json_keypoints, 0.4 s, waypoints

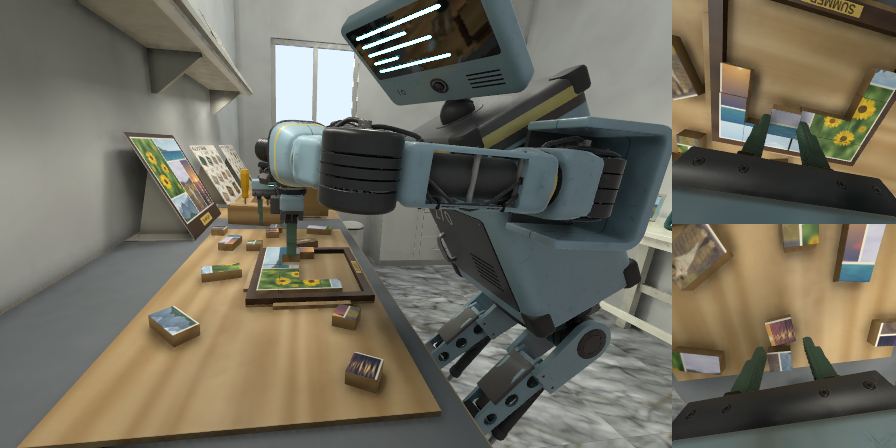R 549 -299 62, 0 0 -100, 100 8 0, 52. L 487 -10 68, 0 -1 -100, 0 100 -1, 38. Base. Camera 488 651 291, -15 -96 -25, -99 14 4
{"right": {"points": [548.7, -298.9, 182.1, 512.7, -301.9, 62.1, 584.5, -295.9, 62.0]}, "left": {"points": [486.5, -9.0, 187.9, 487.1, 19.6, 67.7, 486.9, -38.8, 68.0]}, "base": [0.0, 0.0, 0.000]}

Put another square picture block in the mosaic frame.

{"right": {"points": [547.0, -291.1, 173.1, 511.0, -294.2, 53.1, 582.8, -288.0, 53.0]}, "left": {"points": [488.0, -9.4, 184.3, 485.9, 16.0, 64.4, 485.8, -34.5, 64.3]}}
